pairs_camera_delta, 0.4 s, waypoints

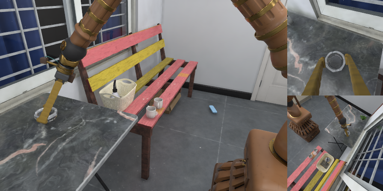R -435 75 877, -50 81 31, -20 -45 87, 91. Camera 1249, 2 -89 -46

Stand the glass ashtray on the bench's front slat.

position x=+8 y=-27 z=-4 grip=-10
